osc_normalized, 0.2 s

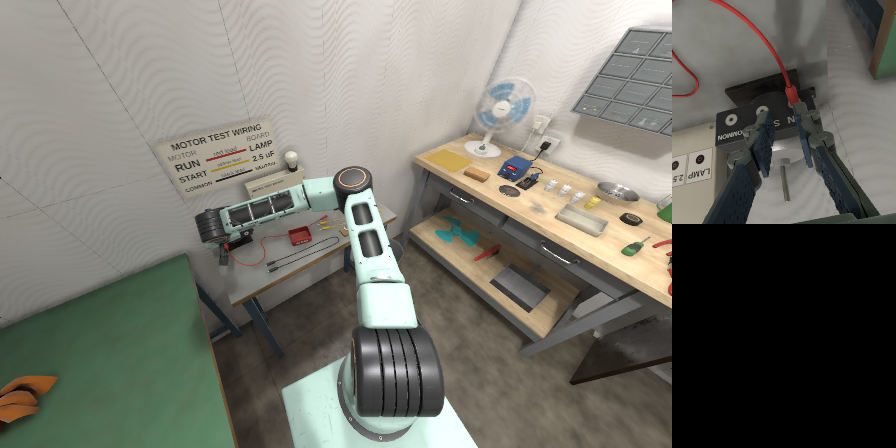R 631 241 104, 62 9 -78, -14 99 0, 24. Camera -7 101 716, 64 -29 -72, -42 -91 0

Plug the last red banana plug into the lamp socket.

[0.045, -0.164, 0.166, -0.005, 0.013, -0.191, 0.65]
